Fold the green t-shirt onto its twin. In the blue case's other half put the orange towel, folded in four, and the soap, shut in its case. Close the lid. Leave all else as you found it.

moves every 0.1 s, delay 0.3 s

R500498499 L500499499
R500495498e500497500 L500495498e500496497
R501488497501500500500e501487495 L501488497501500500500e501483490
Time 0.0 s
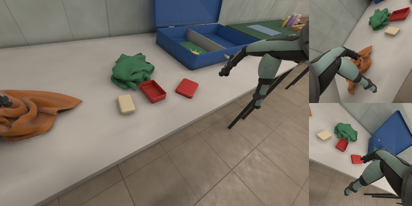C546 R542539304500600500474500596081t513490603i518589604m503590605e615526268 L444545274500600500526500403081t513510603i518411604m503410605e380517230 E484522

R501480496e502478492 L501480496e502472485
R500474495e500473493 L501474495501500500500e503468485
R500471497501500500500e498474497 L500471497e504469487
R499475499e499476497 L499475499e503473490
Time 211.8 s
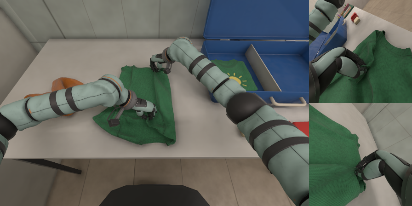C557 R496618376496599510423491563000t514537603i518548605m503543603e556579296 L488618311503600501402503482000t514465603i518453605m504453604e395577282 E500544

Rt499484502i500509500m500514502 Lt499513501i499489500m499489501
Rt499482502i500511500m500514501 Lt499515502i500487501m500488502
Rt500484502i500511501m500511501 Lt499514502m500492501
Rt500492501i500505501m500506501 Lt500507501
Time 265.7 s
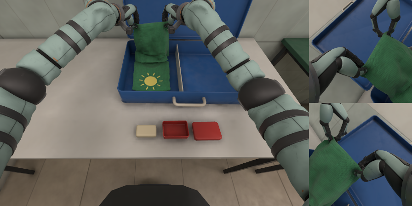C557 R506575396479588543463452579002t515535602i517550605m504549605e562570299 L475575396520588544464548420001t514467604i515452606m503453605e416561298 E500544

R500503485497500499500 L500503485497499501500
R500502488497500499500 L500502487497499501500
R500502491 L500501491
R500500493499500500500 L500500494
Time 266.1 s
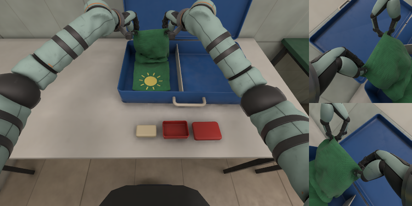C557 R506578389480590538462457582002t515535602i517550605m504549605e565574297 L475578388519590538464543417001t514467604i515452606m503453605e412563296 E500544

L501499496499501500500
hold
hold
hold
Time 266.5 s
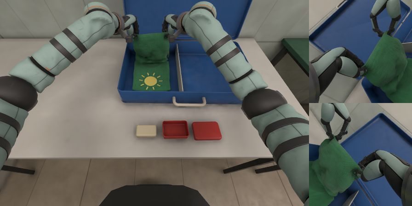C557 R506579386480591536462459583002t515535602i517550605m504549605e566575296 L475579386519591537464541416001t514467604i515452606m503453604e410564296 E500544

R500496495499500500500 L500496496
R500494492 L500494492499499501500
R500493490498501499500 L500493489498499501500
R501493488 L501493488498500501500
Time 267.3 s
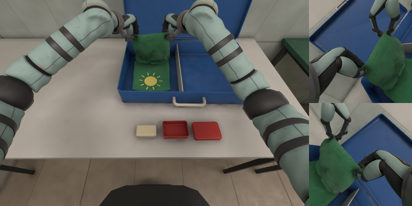C557 R507577382481592534463462584002t515535602i517550605m504549605e568575296 L475577381517593534464538415001t514467604i515452606m503453604e408562295 E500544

R500500486497500500500 L501499486497500500500
R500502485496500500500 L500502485496499500500
R500505483496501500500 L500505483496499500500
R500507483496501499500 L500507483496499500500
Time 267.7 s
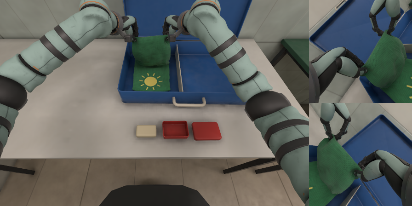C557 R507576376482594530463466586002t515535602i517550605m504549605e569577295 L475576376516594530465534413001t514467604i515452606m503453604e405561294 E500544

R500508484496501499500 L500508484496499501500
R501509486496501500500 L501508486496499501500
R501506489497501500500 L501507489497499500500
R500503493498501500500 L501504492498500500500
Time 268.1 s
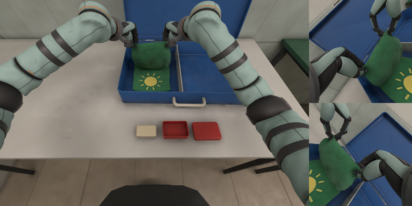C557 R507579369483596524464471589002t515534602i517550605m504549605e571580294 L475579369516596524466529410001t514467604i515452606m503453604e403563293 E500544

R500501496
R500499498499500500500
L500498499
hold
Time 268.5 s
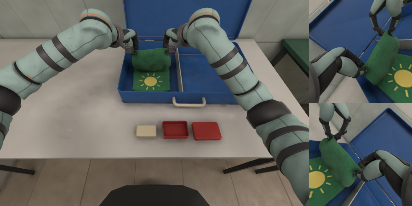C557 R507583365484596521465475590002t514534603i517549605m504549605e571581292 L476583365515597521467525409001t514467604i515452606m503453604e402564292 E500544

hold
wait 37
R500501496 L500501496499499500500
R500505494498500500500 L500505494498499500500
R501507492497501500500 L500507492497500500500
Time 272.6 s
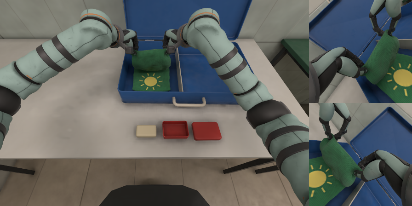C557 R507583365484597520465475591002t514534603i517549605m504549605e571581293 L476583365515597521467525409001t514467604i515452606m503453604e402564292 E500544

R501508491497501500500 L500509491497500500500
R500510491497501499500 L500511491497499500500
R500512490497500499500 L500512490497499501500
R500513490497500500500 L500512490497499501500
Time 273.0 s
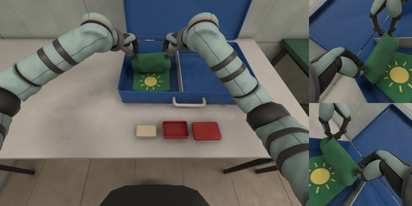C557 R507586362484597517466479592002t514534603i517549605m504548604e572583291 L475586362515597517467521408001t514467604i515452606m503453604e401565291 E500544

R500513490496501500500 L500513491496499500500
R500513491497501499500 L501513491497499500500
R500512492498501499500 L501512492498499501500
R500513493497500500500 L500513492498500501500
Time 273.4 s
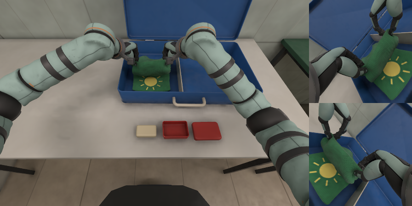C557 R507593358485598512467484593002t514534603i517549605m504548604e572587289 L475593358514598512469516406001t514467604i515453606m503453604e400568290 E500544

R500514493497500500500 L500515493497500500500
R500516493 L500516493
R501517493499501500500 L500517493498499500500
R501517493498501500500 L501517494498499501500
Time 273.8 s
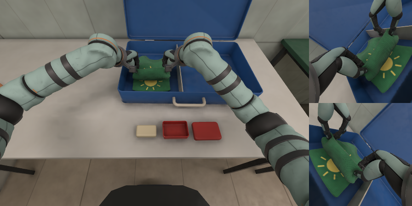C557 R507599356486599508467488594002t514534603i517549605m504548604e573590287 L475600355514599509470513406001t514467604i515453606m503453604e400571289 E500544

R500517494498500499500 L501516494
R500515495499500499500 L500515494499500500500
R500513495499500500500 L500513495498500500500
R500509496499500500500 L500509497
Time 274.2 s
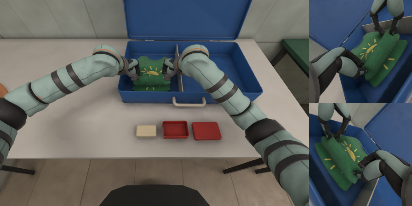C557 R507608353486599506468490594002t514534603i517549605m504548604e573594284 L476608353513599507470510405001t514467604i515453606m503453604e400575287 E500544

R500505498 L500505498m501505498
R500502499 L500502498
L500501499
hold
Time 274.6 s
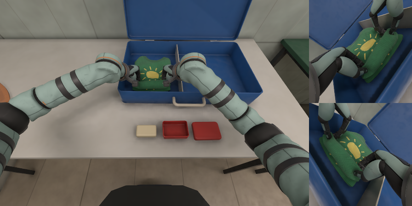C557 R507612352487599505468491594002t514534603i517549605m504548604e574596282 L476612352513599505470509405001t514467604i515453606m503454604e400577287 E500544

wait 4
R501499496499501499500 L500499496499500501500
R501498493498500499500 L500498493498500501500
R501498493498500499500 L500498493
R501498493 L500498493499500501500
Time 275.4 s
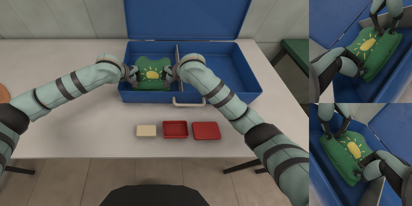C556 R507613352487599505468491594002t514534603i517549605m504548604e574596282 L476613351513599505470509405001t514467604i515453606m503453604e400577287 E500544

R500498495499500500500 L500498495
L500498497499500500500
hold
hold
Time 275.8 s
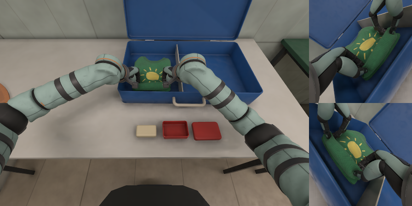C557 R507612349488599503469494595002t514534603i517549605m504548604e574596282 L476612349512599503470506405001t514467604i515453606m503453604e400577286 E500544

hold
Rt500511496i500490497m500497499 Lt501486494i501513495m500503498
Rt499500499i500499499m499503500 Lt500498498i502502498m500496500
Rt499489501i500507500m499509500 Lt499510500i502491499m500490500
Rt498487501i500510500m500510500 Lt498512501i502489500m500488501
Rt499486502i500510501m500509501 Lt498514501i501488500m500489501
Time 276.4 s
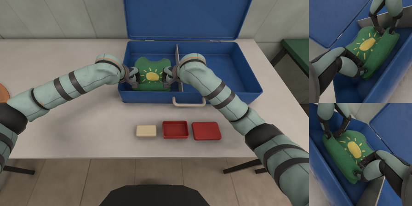C557 R507612349488599502468494595003t514533603i518549605m504549604e574596282 L475612348512599502470506405002t514467604i516453606m503453604e400577286 E500544

Rt499491501m500504501 Lt499508501i501493500m500492501
Rt500497501i500502501 Lt500503500i500497500m500495501
Ri500499500
Rt500501500 Lt500499500i500501500
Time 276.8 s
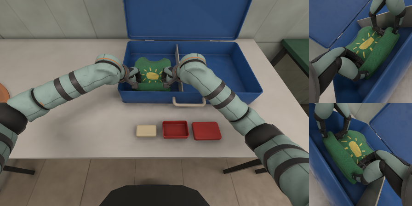C557 R507612349488599502468494595025t513521604i518558605m504558605e574596282 L475612348512599502470506405025t512479604i518442605m503442605e400577286 E500544

Li500501500
Lm501500500
Ri500501500m500501500 Lt500501500i500499500m501499500
R500497499t500499500 L501497499i500499500
R500494499m500502500 L501494499m500499500
R500490499 L500490499m499500500
R501487499m500501500 L500487499m499501500
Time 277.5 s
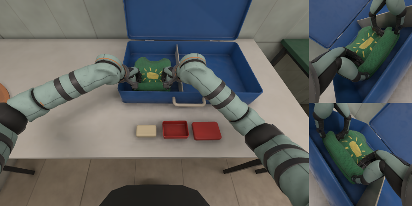C557 R507612349488599502468494595026t512520605i518559606m503559605e574596282 L475612348512599502470506405028t512481605i518441605m504439605e400577286 E500544

R501484499 L501484499m500502500
R500482498i500501500 L501482499t500501500i500498500m500501500
R501478497t500494500i500506500m500506500 L499478497t500506500i500494500m500495500
R504473495500500499500 L496473495500500501500
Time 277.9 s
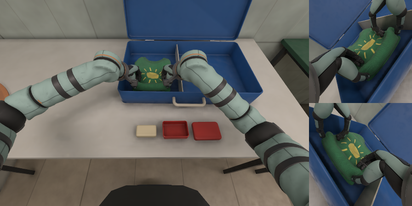C557 R507608349488599502469494595028t512519605i518559606m503560605e574594284 L476608348512599502470506405029t512481605i518440605m503439605e399574287 E500544

R507466493m500505500 L493466493
R510461490500500499500 L491461490500500501500
R511459488501500498500 L490459488500500502500
R512460488501500498500 L489460488501500502500
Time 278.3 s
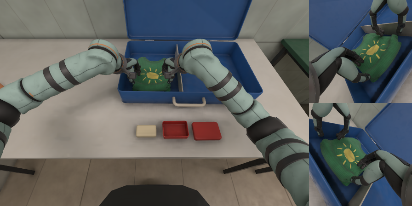C557 R508598347488599502468494595037t512515605i518564606m503565605e575589287 L474597347511599502470506405038t512486605i518435605m503435605e397567288 E500544

R510468490500500498500 L491468490
R507477493 L494478493500500501500
R504487496 L496487496
L499494498
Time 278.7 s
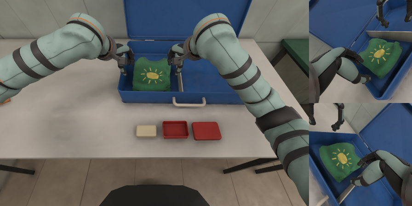C557 R513581343491600504468494595040t512513605i518565606m503566605e579579291 L470581343509600504470506405040t512487604i518434605m503434605e393557288 E500544

hold
hold
hold
hold
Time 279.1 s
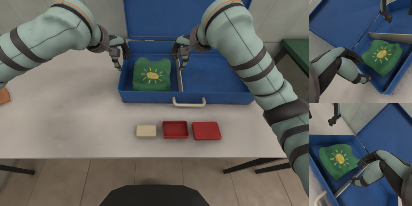C557 R514576342492600503468494595040t512513605i518565606m503566605e580577292 L468576341508600503470506405040t512487605i518434605m503434605e392554288 E500544

B500501500
B500505500
B500513500
B500521500
B500528500
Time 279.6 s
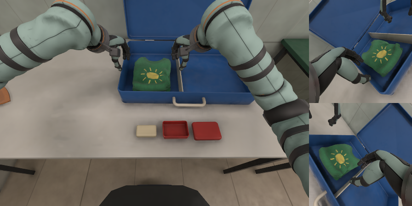C557 R514577342491600503468494595040t512513605i518565606m503566605e579577292 L468576341508600503470506405040t512487605i518434605m503434605e391554288 E500544

B500535500
B500542500
B500549501
B500554501
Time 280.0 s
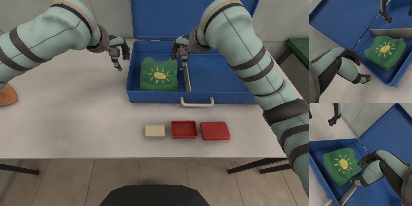C557 R514577342491600503468494595040t512513605i518565606m503566605e579577292 L468576341508600503470506405040t512487605i518434605m503434605e391554288 E500544

L497499499500500500500 B500558500
B500562500
B500566501
B500568501
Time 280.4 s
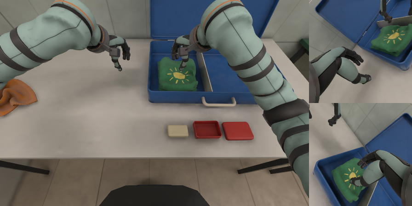C557 R514577342491600503468494595040t512513605i518565606m503566605e583577292 L468576341508600503470505405040t512487605i518434605m503434605e395554288 E500544

B500569501
B500569500
B500569500
B500567501
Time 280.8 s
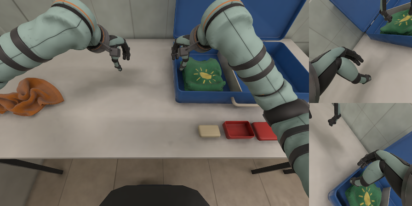C557 R514577342492600503468494595040t512513605i518565606m503566605e580577292 L468576341508600503470505405040t512487605i518434605m503434605e392554288 E500544

B501564501
B501561500
L502498499 B500557500
B500552501
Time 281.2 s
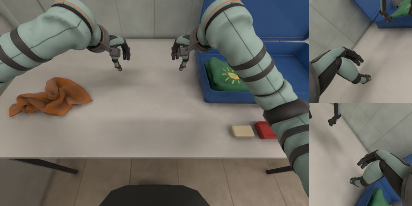C557 R515576342492600503468494595040t512513605i518565606m503566605e581577292 L468576341508600503470506405040t512487605i518434605m503434605e392554288 E500544

B500547501
B500541500
B500534500
B500526500
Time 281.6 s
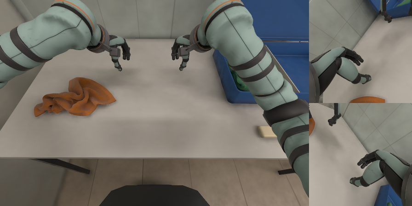C557 R515576342492600503468494595040t512513605i518565606m503566605e583577292 L469576341508600503470506405040t512487605i518434605m503434605e395554288 E500544

B500518500
B500511500
hold
hold
